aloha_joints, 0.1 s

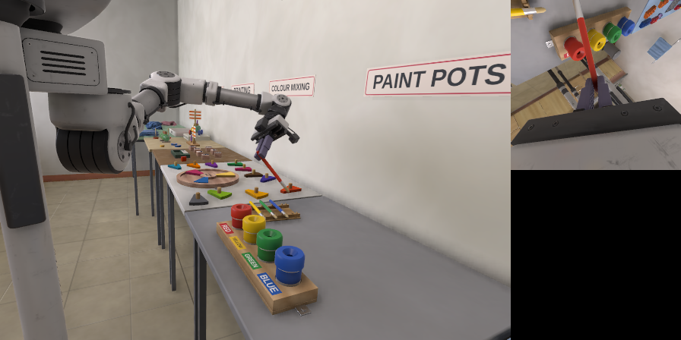R joints -48 111 99 88 20 105 -30, 639 -46 993, -71 -37 -60, 4 -87 50, 9. Torso joints 559. Base. Camera 97 -594 1130, 67 70 -23, 73 -68 5
[-0.835, 1.936, 1.730, 1.540, 0.346, 1.831, -0.524, 0.08, 0.559, 0.000, 0.000, 0.000]

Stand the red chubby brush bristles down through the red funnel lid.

[-0.838, 1.951, 1.770, 1.575, 0.245, 1.844, -0.665, 0.06, 0.559, 0.000, 0.000, 0.000]
